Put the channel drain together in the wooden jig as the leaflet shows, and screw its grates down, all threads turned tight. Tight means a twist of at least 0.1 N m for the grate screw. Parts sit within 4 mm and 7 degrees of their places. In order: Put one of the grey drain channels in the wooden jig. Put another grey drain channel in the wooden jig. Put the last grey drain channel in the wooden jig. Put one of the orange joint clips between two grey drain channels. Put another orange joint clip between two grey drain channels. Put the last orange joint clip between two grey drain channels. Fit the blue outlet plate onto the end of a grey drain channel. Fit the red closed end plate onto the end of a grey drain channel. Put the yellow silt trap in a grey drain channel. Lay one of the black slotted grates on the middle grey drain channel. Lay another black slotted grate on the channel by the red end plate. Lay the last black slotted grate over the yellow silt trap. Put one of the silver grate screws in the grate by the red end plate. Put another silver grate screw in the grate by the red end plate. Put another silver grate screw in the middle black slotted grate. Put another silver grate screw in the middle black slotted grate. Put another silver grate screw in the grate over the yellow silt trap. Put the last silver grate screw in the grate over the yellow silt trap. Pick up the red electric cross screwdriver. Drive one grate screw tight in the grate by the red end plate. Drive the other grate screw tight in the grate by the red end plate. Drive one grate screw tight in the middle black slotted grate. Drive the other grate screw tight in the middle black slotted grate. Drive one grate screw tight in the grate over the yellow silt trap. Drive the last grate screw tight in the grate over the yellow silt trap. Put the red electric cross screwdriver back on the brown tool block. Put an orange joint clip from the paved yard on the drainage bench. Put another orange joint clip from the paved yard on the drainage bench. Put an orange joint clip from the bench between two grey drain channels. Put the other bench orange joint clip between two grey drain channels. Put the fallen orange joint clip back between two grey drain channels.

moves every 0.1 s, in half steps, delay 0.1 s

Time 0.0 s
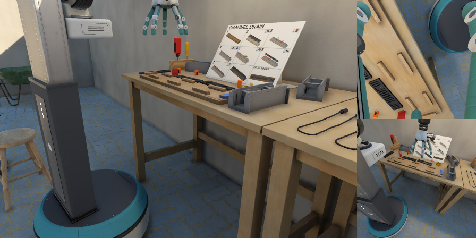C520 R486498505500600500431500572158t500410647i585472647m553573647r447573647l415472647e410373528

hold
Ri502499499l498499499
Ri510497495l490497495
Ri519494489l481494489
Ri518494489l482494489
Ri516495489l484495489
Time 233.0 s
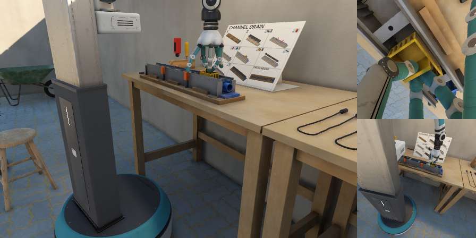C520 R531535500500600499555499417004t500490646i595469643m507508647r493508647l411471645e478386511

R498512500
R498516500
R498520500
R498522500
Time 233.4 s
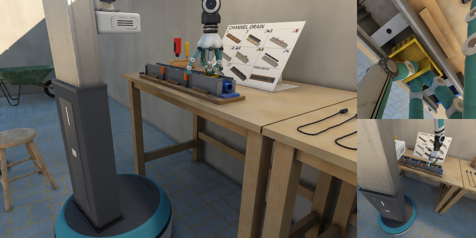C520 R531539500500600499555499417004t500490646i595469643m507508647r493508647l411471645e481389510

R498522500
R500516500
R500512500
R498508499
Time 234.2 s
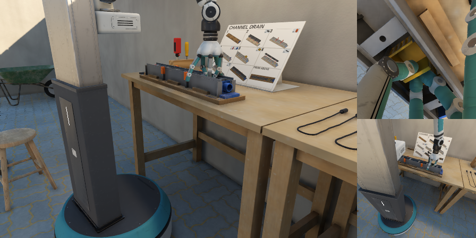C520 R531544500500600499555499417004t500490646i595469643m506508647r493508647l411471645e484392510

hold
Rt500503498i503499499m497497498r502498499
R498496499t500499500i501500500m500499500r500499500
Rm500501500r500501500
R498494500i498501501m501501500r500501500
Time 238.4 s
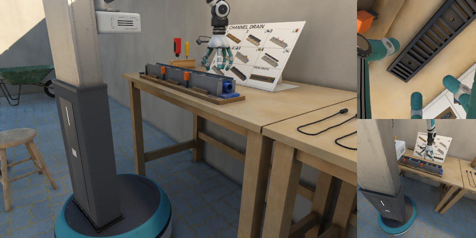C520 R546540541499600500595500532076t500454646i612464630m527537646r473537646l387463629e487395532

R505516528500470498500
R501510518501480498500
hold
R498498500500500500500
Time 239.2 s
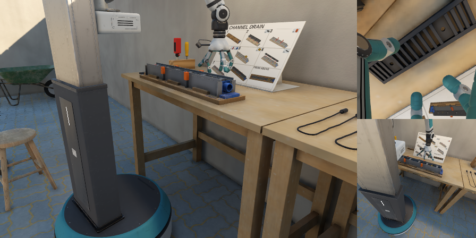C520 R546545546500600500589500546076t500454646i612464630m527537646r473537646l387463629e489398535

R500560498
R498562499
R498552499
R498534499
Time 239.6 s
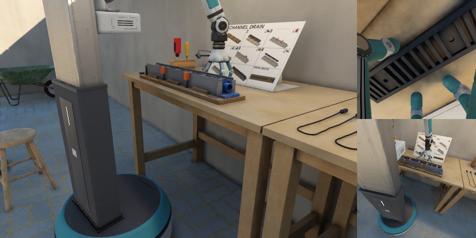C520 R547558546500600500589500546076t500454646i612464630m527537646r473537646l387463629e496407536

R498516499
hold
Rm500500501
Rr500500501
Rt500501501i501500499m499500501r500499501
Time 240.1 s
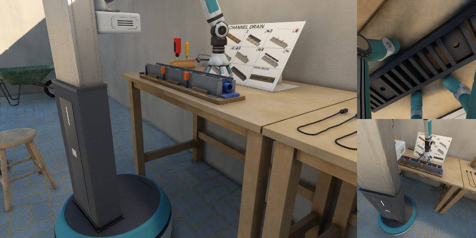C520 R547560546500600500589500546075t500454646i612464630m527537646r473537646l387463629e496409536

Rt500505500m498497500r503496500
Rt500508500m496494500r505494500
Rt500511500i502499498m494492500r506491500
Rt500511500m493490500r507491500
Rt500500499m495493500r501498500
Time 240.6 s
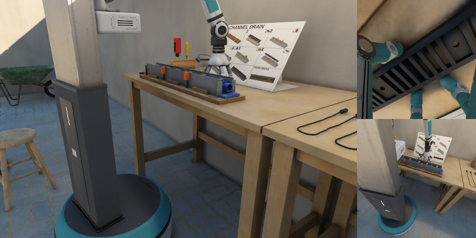C520 R547560546500600500589500546063t500461647i611464631m523532647r477532647l387463629e496409536

Rt500509496i500500499m496494497r504493497l501501501
Rt500518492i497501502m492489494r509487494l504502504
Rt500526489i494502505m489484492r512483492l507502506
R498504499t500524490i494502505r510484493
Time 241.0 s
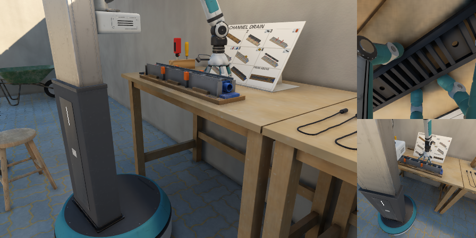C520 R547560546500600500589500546059t500462646i607465634m521531646r479531646l389464631e496409536

R498506499t500524490i496501503r510483493l506502505
R498508499i498501502r509482493l506502505
R498510499i498501502m491483493l506502505
hold
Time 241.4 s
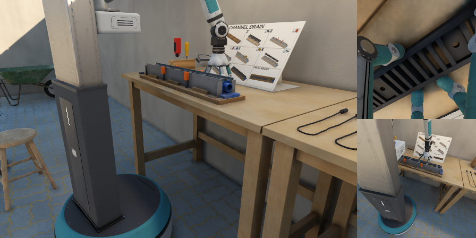C520 R547560546500600500589500546058t500463646i603467638m521531646r479531646l396466637e497409536

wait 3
Ri498501502m492483493r508482493
hold
hold
Ri507498494m493483493r507481493l493498494
Ri510497492
Ri511497491l493498494
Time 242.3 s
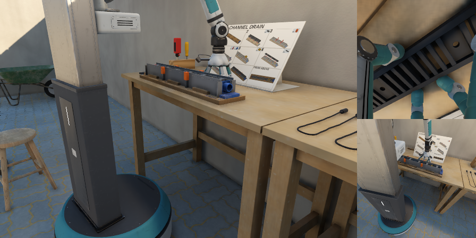C520 R547560546500600500589500546058t500462646i605466636m521530646r479531646l396466637e497409536

Ri506498495l494498495
Ri501500499l498499498
Ri498500502
hold
hold
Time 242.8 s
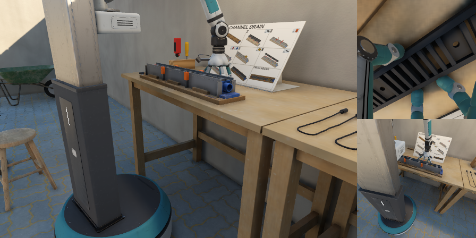C520 R547560546500600500589500546058t500462646i611464631m521530646r479530646l390464632e497409536

hold
R498506499
R498504499
R498500499
R498498499
R498494499
R498490499
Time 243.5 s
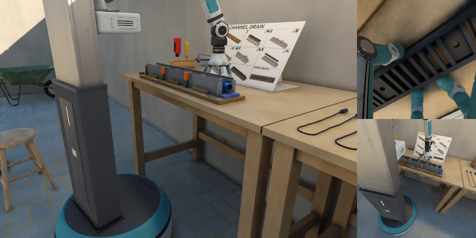C520 R547560546500600500589500546058t500462646i611464631m521530646r479530646l390464632e496409536

R498486499
R498482500
R498480500
R498478500
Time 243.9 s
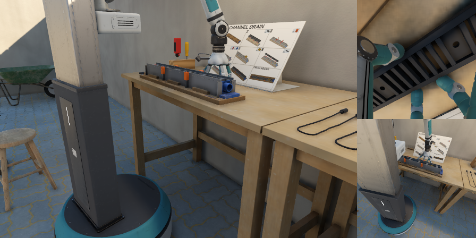C520 R547558546500600500589500546058t500462646i611464631m521530646r479530646l390464632e496407536

hold
R500492498
hold
hold
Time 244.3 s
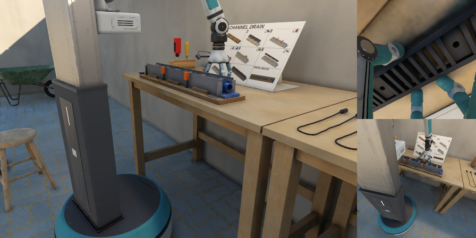C520 R547556546500600500589500546058t500462646i611464631m521530646r479530646l390464632e495406536

hold
hold
R494476501
R488454503
R475434506500498500500
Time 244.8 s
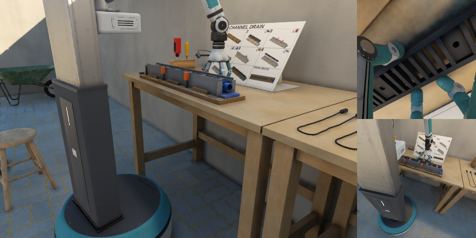C520 R546552546500600500589500546058t500462646i611464631m521530646r479530646l390464632e492402535

R458426513
R441428519500498500500
R429436522500496500500
R423446522
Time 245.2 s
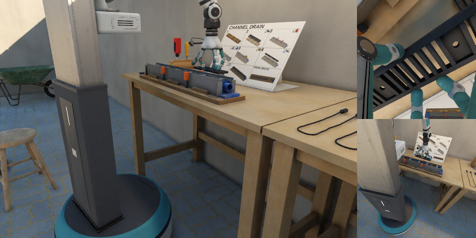C520 R534537550501600500588500548058t500462646i611464631m521530646r479530646l390464632e480389536

R419456523
R413470522
R410480521500498502500
R411490516500494502500
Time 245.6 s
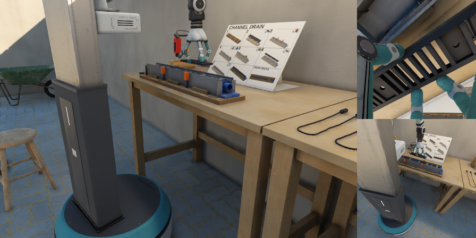C520 R515531555500600500587500549058t500462646i611464631m521530646r479530646l390464632e468380538

R419494515500492500500
R437496512500492500500
R459496508500494502500
R480498503
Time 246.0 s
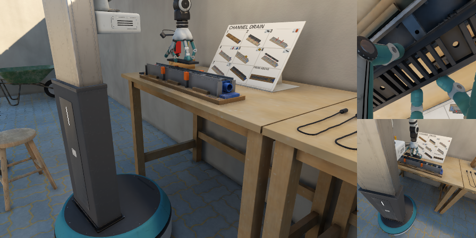C520 R501531558500600500585500553058t500462646i611464631m521530646r479530646l390464632e461376540

hold
hold
hold
hold
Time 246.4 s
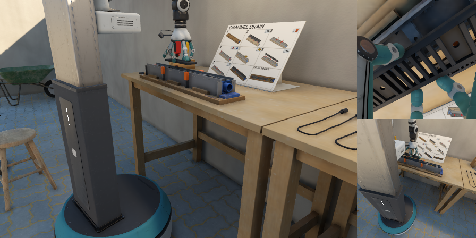C520 R501531559500600500584500554058t500462646i611464631m521530646r479530646l390464632e461376540

hold
R499496496
R501496496
hold
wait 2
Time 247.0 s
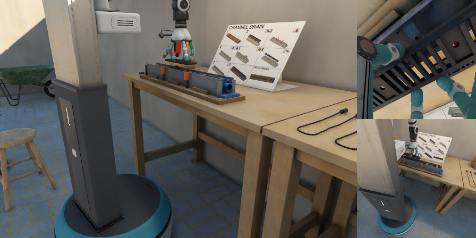C520 R501531558500600500584500553058t500462646i611464631m521530646r479530646l390464632e461376540

R500498485504500499500
R501502471508500498500
R502504460509500496500
R504504458509500496500
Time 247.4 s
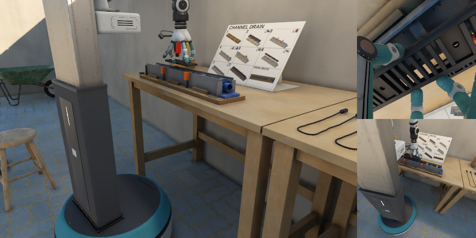C520 R501532553502600505584496553058t500462646i611464631m521530646r479530646l390464632e462376536

R503502462508500498500
R503502470508500498500
R502504483
R499506494
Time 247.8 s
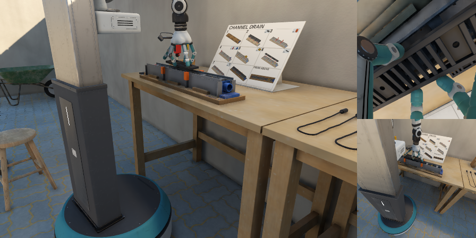C520 R502534547503599510584492553058t500462646i611464631m521530646r479530646l390464632e465377532

R498504499
R498502499
R497500497499500502500
R495498495
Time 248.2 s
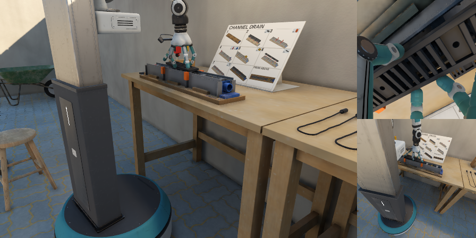C520 R502536547502600509584493553058t500462646i611464631m521530646r479530646l390464632e466378533

R497498497497500505500
R500498498496500507500
R501498498494500508500
R501500496495500505500
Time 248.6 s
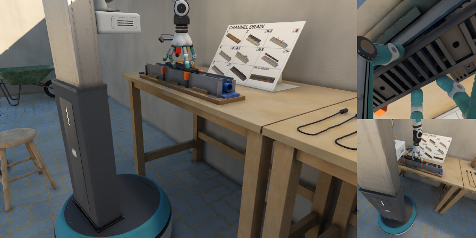C520 R502536547498600506585499553058t500462646i611464631m521530646r479530646l390464632e468379533

R501500496
R500500498
hold
R500498500498500499500
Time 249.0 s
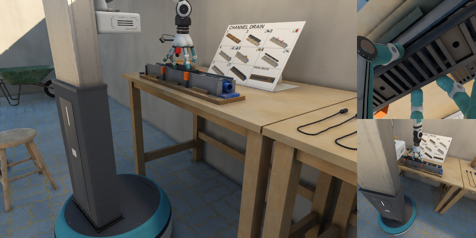C520 R502537547497600505585500553058t500462646i611464631m521530646r479530646l390464632e469380534

hold
hold
hold
Rt500486500m504506500r496506500l501500501
Rr496505499
